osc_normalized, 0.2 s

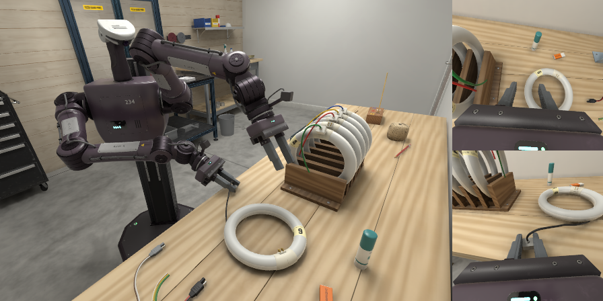R 441 407 20, 47 77 -43, 85 -53 0, 21. L 557 529 166, 49 35 -80, 67 -74 9, 46. Camera 1056 348 467, -89 6 -45, 9 100 -5

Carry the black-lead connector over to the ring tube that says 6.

[-0.002, -0.014, 0.045, 0.000, 0.000, 0.000, 1.00, 0.000, 0.000, 0.000, 0.000, 0.000, 0.000, 0.17]
